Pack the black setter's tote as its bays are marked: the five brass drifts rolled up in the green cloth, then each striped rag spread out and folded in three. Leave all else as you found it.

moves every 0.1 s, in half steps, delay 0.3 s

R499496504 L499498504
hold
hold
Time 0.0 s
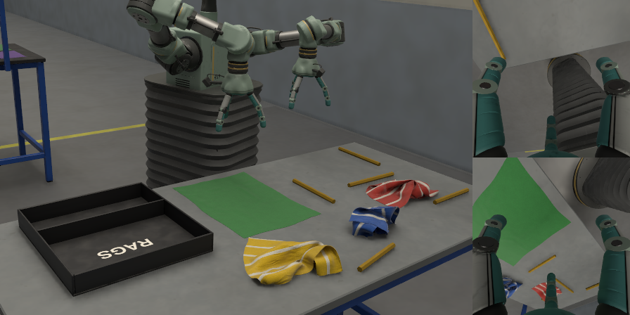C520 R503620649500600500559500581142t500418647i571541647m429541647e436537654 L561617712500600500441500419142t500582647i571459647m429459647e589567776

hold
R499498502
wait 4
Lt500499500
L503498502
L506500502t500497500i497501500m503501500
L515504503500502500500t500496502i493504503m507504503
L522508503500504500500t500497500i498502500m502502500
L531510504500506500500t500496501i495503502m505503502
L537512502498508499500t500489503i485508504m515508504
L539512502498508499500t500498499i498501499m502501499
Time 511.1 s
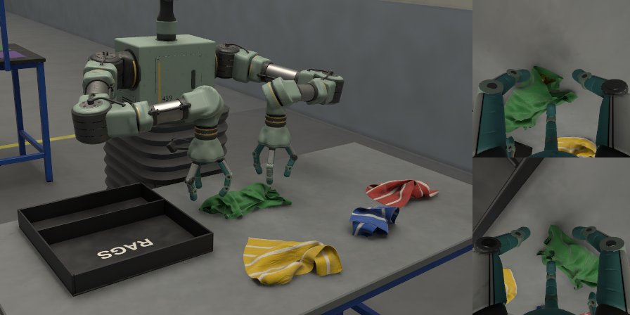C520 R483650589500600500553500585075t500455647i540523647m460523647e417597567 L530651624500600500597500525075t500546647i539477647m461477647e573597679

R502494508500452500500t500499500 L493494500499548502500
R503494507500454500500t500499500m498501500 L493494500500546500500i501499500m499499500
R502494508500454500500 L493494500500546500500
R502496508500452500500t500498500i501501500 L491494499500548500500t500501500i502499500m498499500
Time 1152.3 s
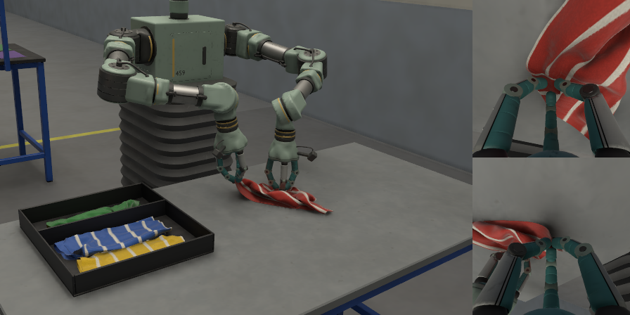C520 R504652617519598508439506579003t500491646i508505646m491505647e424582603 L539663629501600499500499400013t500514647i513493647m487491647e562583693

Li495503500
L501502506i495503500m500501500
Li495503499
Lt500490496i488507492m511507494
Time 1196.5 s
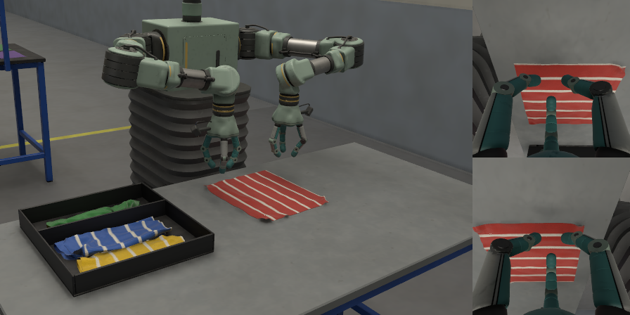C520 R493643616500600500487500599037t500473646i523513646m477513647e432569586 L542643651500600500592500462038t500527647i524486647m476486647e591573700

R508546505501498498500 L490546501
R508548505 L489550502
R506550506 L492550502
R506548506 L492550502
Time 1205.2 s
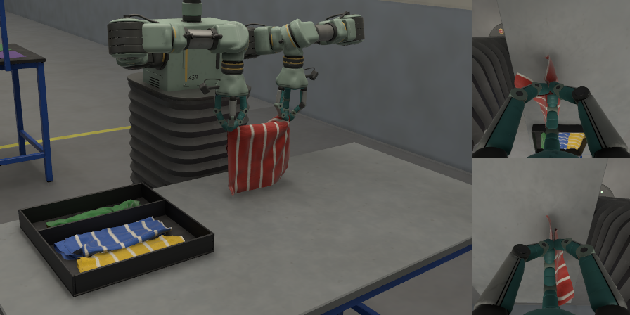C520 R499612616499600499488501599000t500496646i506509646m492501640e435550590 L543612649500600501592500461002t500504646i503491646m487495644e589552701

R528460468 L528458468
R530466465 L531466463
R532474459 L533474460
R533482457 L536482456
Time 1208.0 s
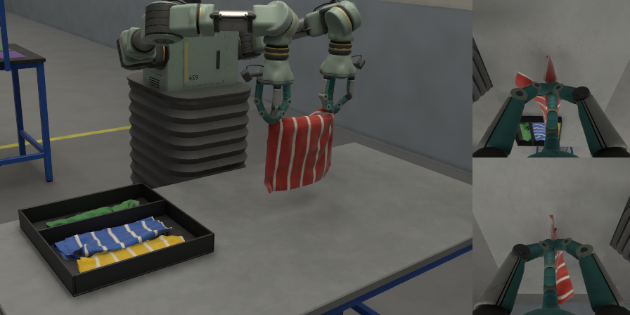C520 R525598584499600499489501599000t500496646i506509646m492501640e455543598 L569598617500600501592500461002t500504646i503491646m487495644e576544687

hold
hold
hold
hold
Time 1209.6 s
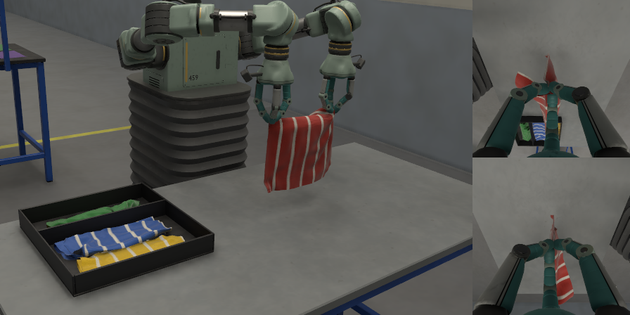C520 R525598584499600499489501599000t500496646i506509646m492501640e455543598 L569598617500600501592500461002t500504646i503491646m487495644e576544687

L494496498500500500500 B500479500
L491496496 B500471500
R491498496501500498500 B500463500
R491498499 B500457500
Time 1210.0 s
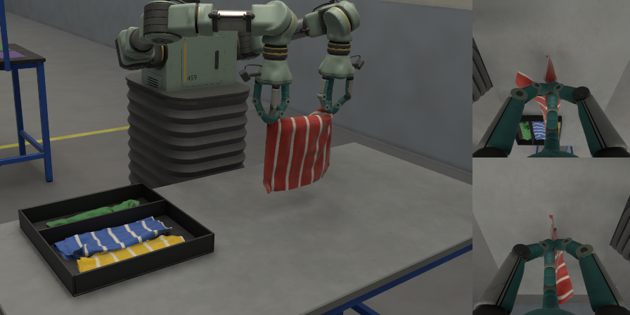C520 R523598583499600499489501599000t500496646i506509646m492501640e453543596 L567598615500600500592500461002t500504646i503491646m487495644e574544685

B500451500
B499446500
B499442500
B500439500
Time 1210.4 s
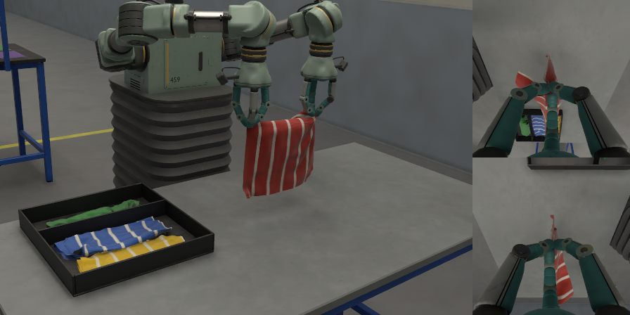C520 R506598570500600500489500599000t500496646i506509646m492501640e436543584 L551598603500600501592500461002t500504646i503491646m487495644e558544673

B500436499
B499433499
B499432500
B500432500
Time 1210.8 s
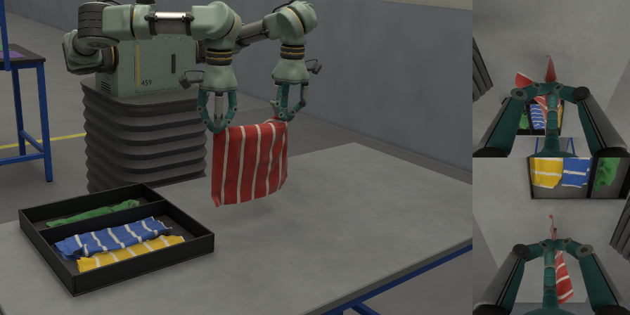C520 R485598555500600499489501599000t500496646i506509646m492501640e415543568 L530598588500600501592500461002t500504646i503491646m487495644e537544657

B500433500
B500435500
B500438500
B499442500
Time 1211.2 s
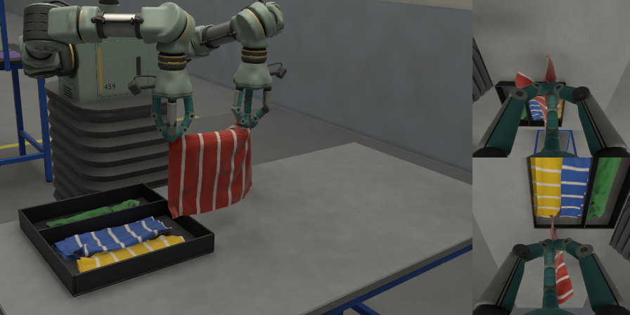C520 R463598540500600500489500599000t500496646i506509646m492501640e397543555 L508598572500600501592500461002t500504646i503491646m487495644e519544644

B499447500
B500452500
B500457500
B500464500
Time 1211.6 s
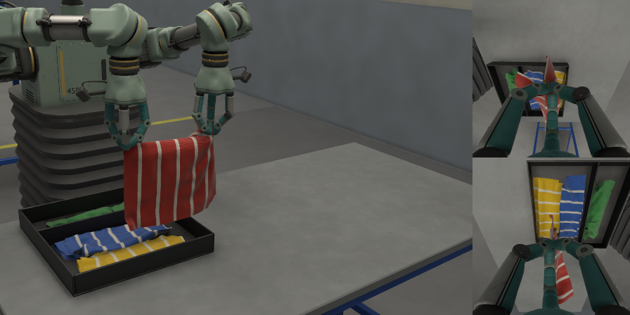C520 R440598522500600500489500599000t500496646i506509646m492501640e371543536 L484598555500600501592500461002t500504646i503491646m487495644e492544625

R502498504 B500471500
B500479499
B500486500
hold
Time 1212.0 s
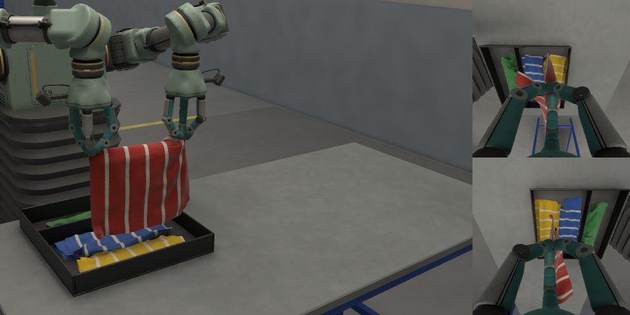C520 R427598513500600500489500599000t500496646i506509646m492501640e358543527 L471598545500600501592500461002t500504646i503491646m487495644e479544616

hold
hold
hold
hold
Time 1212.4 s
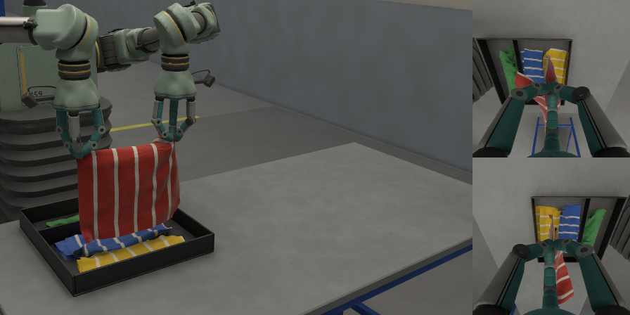C520 R424598511500600500489500599000t500496646i506509646m492501640e355543525 L469598543500600501592500461002t500504646i503491646m487495644e477544614

hold
hold
hold
hold
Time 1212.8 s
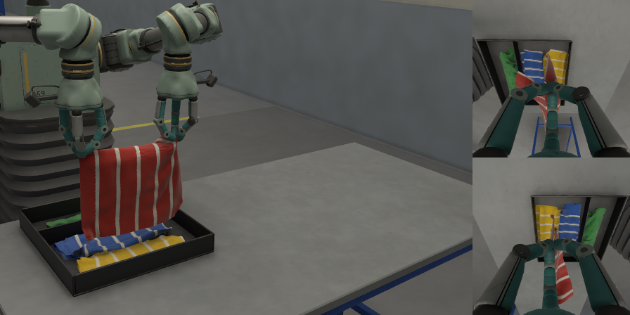C520 R425598511500600500489500599000t500496646i506509646m492501640e355543525 L469598544500600501592500461002t500504646i503491646m487495644e477544613

hold
hold
hold
hold
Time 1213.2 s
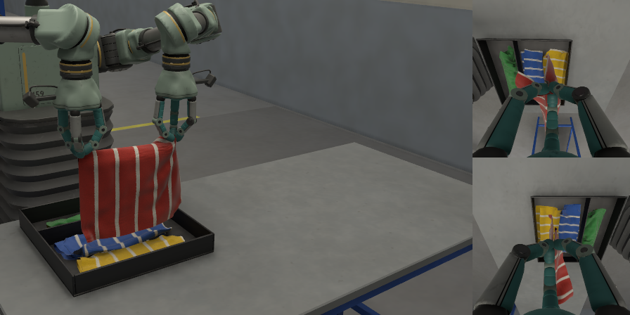C520 R424598511500600500489500599000t500496646i506509646m492501640e355543525 L469598543500600501592500461002t500504646i503491646m487495644e477544613

hold
hold
R499500502 L499500502
R500504500 L500504500
R502510494 L502510494
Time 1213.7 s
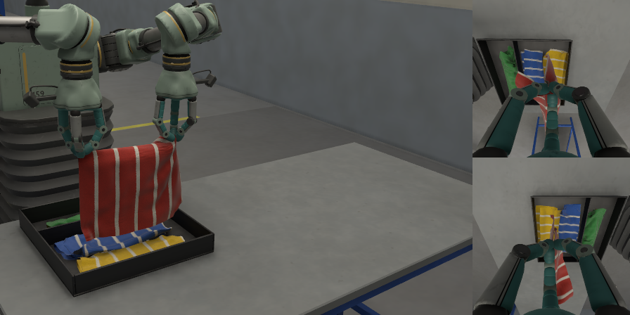C520 R424598511500600500489500599000t500496646i506509646m492501640e355543525 L469598543500600501592500461002t500504646i503491646m487495644e477544613

R503516488 L502516489
R504522483 L503522485
R505528482501500498500 L504528483498502499500
R505530482 L505530482
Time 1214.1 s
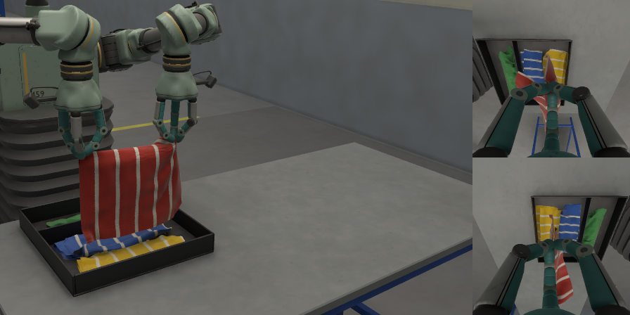C520 R425599510500600500489500599000t500496646i506509646m492501640e356544524 L469599543500600501592500461002t500504646i503491646m487495644e476545612

R505532482 L504530483
R502534489 L502534489
R499536497 L499536497
R494538506 L497536505
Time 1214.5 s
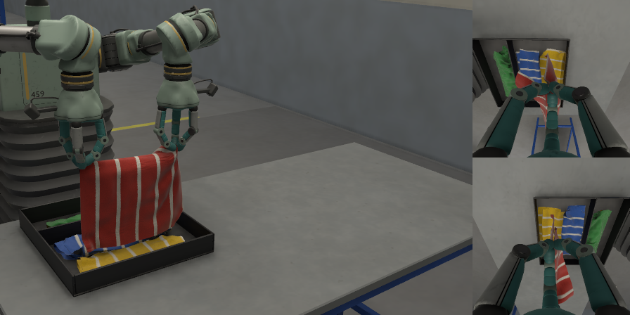C520 R426603507500600500489500599000t500496646i506509646m492501640e357547524 L470603540500600500592500460002t500504646i503491646m487495644e476548610

R491534511 L491534513
R485528519 L486528522
R481522526 L480522527
R478518531 L477518532
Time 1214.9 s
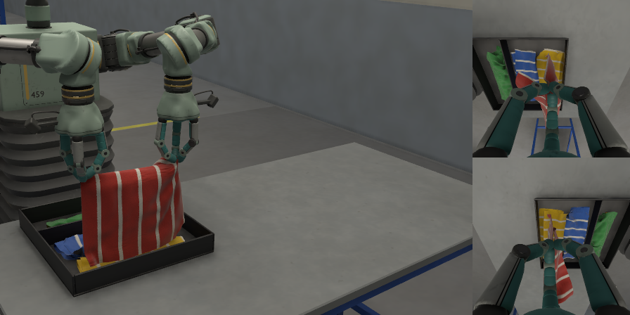C520 R426609506500600500489500599000t500496646i506509646m492501640e357550523 L471609538501600500592500460002t500504646i503491646m487495644e476551609

R475514534 L475516534
R475514534 L475514534
R475514534 L475514534
R475514534 L475512534
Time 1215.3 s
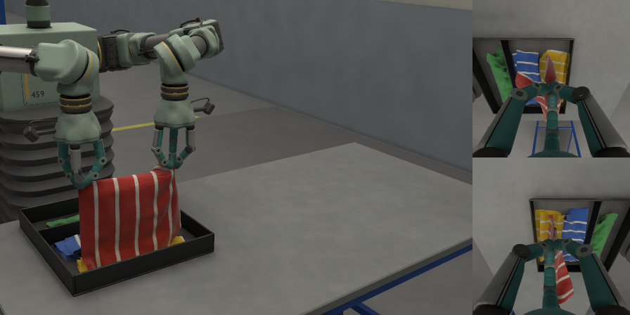C520 R424614509500600500489500599000t500496646i506509646m492501640e353553521 L468614542501600500592499460002t500504646i503491646m487495644e479554612

R475512534 L475512534
R474510536 L475510534
R474508536 L475510534
R474508536 L474508536
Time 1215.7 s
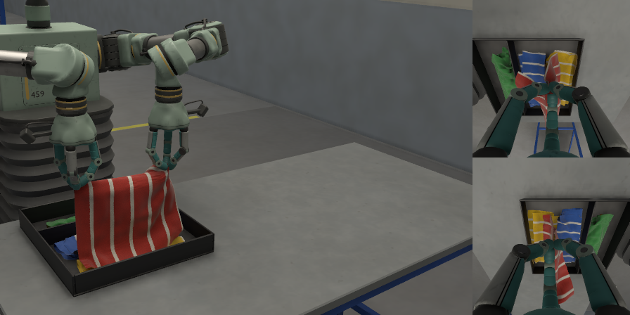C520 R420617515500600500489500599000t500496646i506509646m492501640e348554519 L464617547501600500592499460002t500504646i503491646m487495644e483555616

R474508536 L474508536
R475508534 L474508536
R475508534 L474508536
R475508534 L475508534
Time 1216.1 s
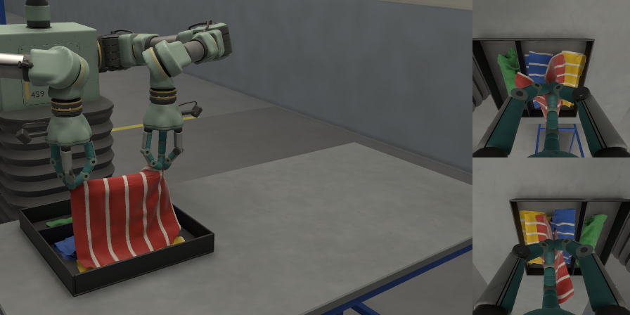C520 R416619520500600500489500599000t500496646i506509646m492501640e345555518 L460618552501600500592499460002t500504646i503491646m487495644e485556618

R474508533 L475508534
R474510533 L475510534
R475512534 L475512534
R475514534 L475514534
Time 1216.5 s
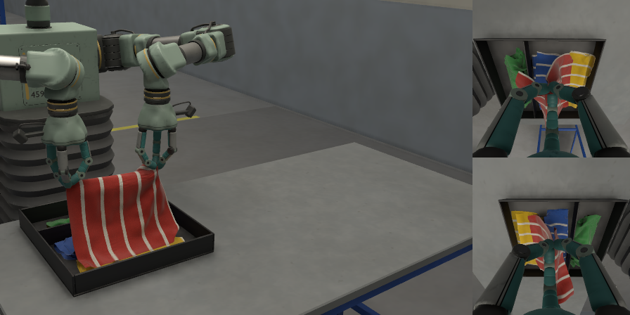C520 R412620525500600500489500599000t500496646i506509646m492501640e342556517 L456620557501600500592499460002t500504646i503491646m487495644e486557621

R475514534 L475514534
R475514534 L475514534
R477514532 L477514532
R478512531 L478512531
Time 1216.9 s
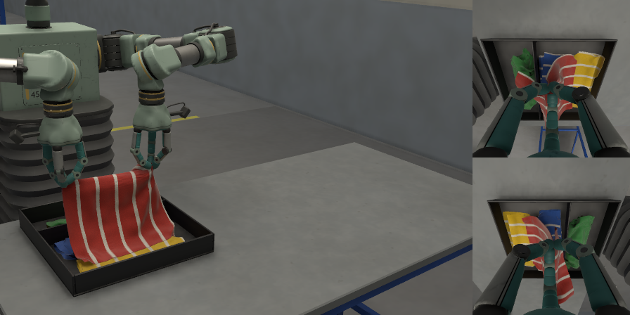C520 R409622530500600500489500599000t500496646i506509646m492501640e339557516 L453622562501600500592499460002t500504646i503491646m487495644e488559623

R480510527 L480510527
R484508521 L486508522
R490506515 L490506515
R493502510
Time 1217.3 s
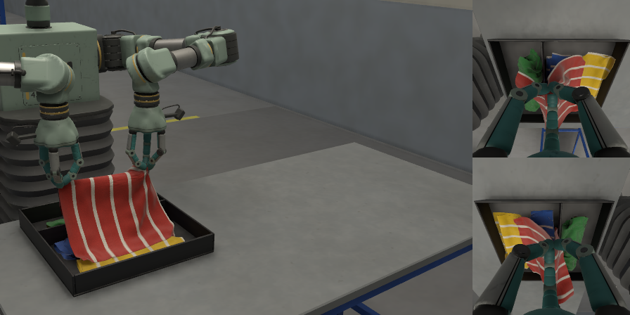C520 R404625536500600500489500599000t500496646i506509646m492501640e337560515 L449625568501600500592499460002t500504646i503491646m487495644e490561625

L497500505
hold
hold
hold
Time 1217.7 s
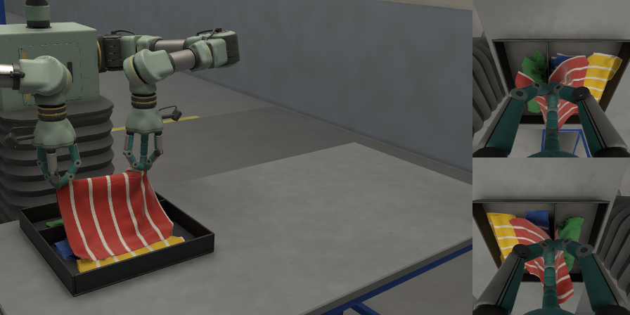C520 R403627538500600500489500599000t500496646i506509646m492501640e337560515 L447626570501600500592499460002t500504646i503491646m487495644e490562625

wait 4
R498498503 L497498505
R496500507 L495500508
R491502513 L491502513
R488504518 L488504518
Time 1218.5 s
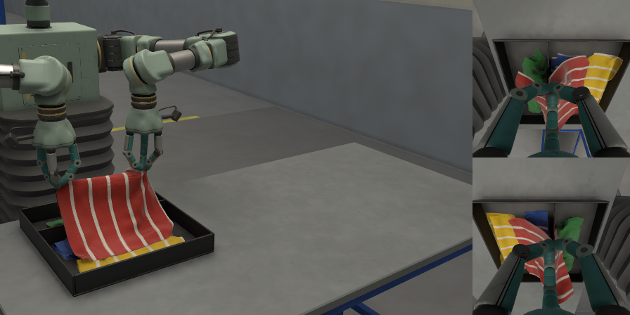C520 R403627538500600500489500599000t500496646i506509646m492501640e336560515 L447627570500600500592500460002t500504646i503491646m487495644e490562626

R485506523 L488506523
R485510526 L484508528
R485514526 L484514528502500501500
R485518523 L484518525
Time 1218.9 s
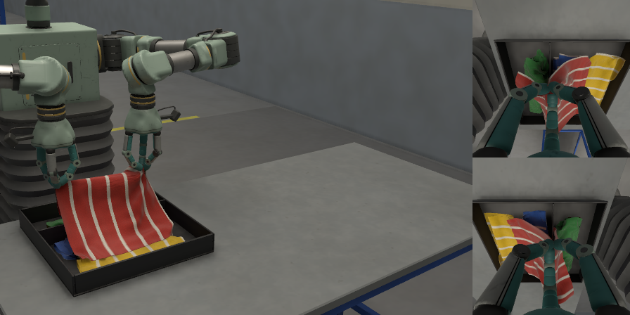C520 R402627539500600500489500599000t500496646i506509646m492501640e336561515 L446627572500600500592500460002t500504646i503491646m487495644e490562626

R487524520 L487524520
R487528516 L487528516
R493530510503500502500 L493530510502500504500
R498530503504500505500 L498532503504500505500
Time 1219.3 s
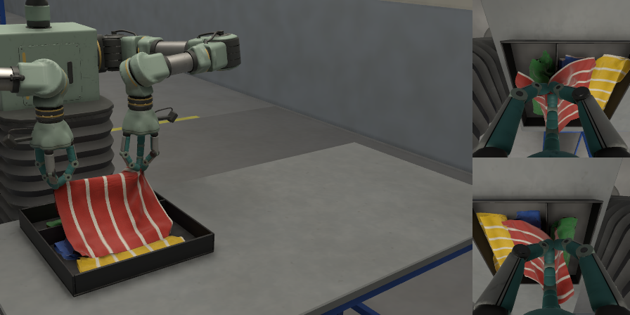C520 R400630543500600500489500599000t500496646i506509646m492501640e336563514 L444629576500600500592500460002t500504646i503491646m487495644e491564627

R501530498506500506500 L500530500
R501528498 L501526498505500503500
R501520498503500502500 L501518498
R500512500503500502500 L500512500503502502500
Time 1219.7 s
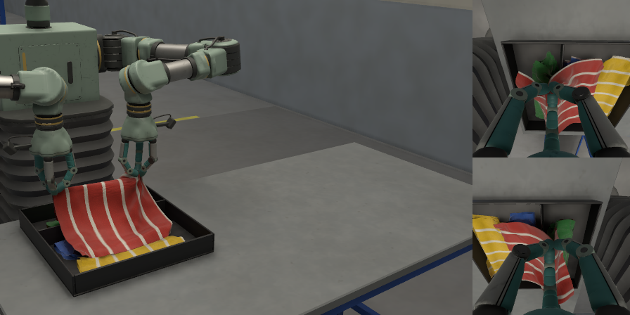C520 R398635545499600501489499599000t500496646i506509646m492501640e336566514 L443634577499600502592502460002t500504646i503491646m487495644e491568627

L499506502
hold
hold
R499498502
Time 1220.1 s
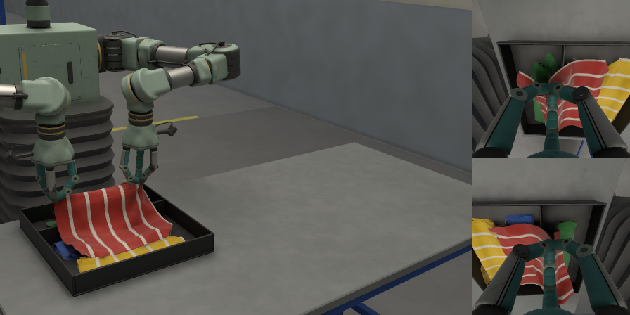C520 R399639544497600504489496599000t500496646i506509646m492501640e337569514 L443638577497600504591504460002t500504646i503491646m487495644e491571626

hold
hold
hold
hold
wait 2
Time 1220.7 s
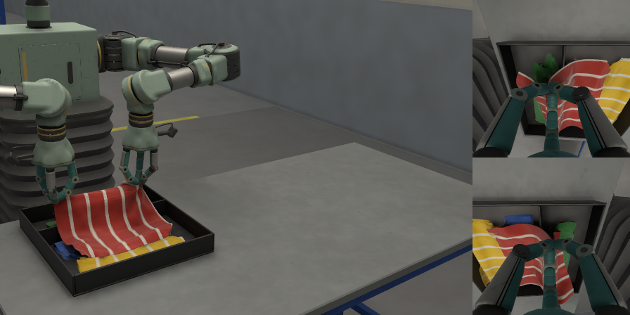C520 R399639544497600504489495599000t500496646i506509646m492501640e337569514 L443639577497600504591505459002t500504646i503491646m487495644e491571626

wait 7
R500498500 L500498500
R501498498 L502498497502498501500
R506498494502500501500 L505498492503498502500
R509498489505500503500 L510498488505500503500
R513500484507500504500 L514500483507500504500
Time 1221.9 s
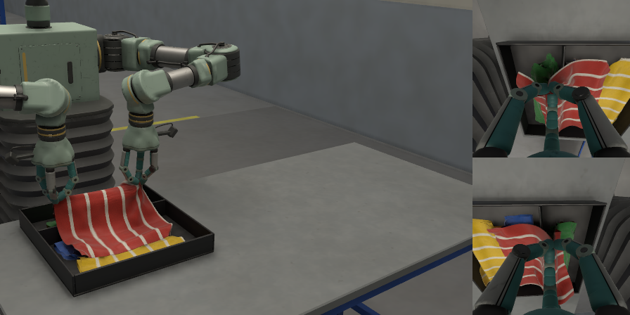C520 R399639544497600504489495599000t500496646i506509646m492501640e337569514 L443639577497600504591505459002t500504646i503491646m487495644e491571626

R515500481507498504500 L516500479507500504500
R516500479507498504500 L517500478507500504500
R517500478507500504500 L517500478507500504500
R517502478508500505500 L517502478507500507500
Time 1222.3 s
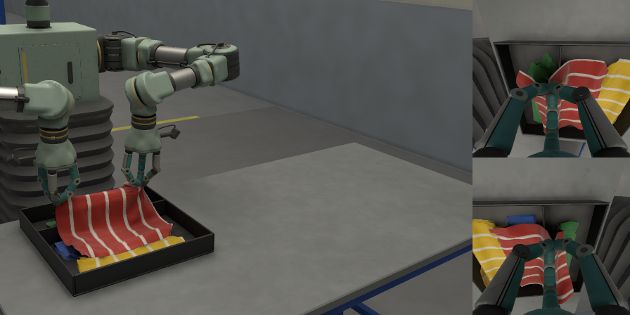C520 R401639542495600507489493599000t500496646i506509646m492501640e338569514 L445639574495600507591508460002t500504646i503491646m487495644e491571625

R517504478510500507500 L517504478507500507500
R517506478510500507500 L517506478509500508500
R517506478510500507500 L517508478510500507500
R516508479510500507500 L517508478510500507500
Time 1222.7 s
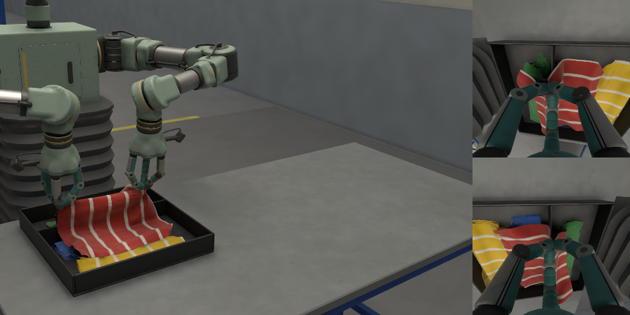C520 R403640538492599511489488599000t500496646i506509646m492501640e340569515 L448640570491599511591512460002t500504646i503491646m487495644e490571623

R514508478509500508500 L516508479510500507500
R514510478509500508500 L516508479510498507500
R516508479510500507500 L514510478509500508500
R516510479510500507500 L516512479509500508500
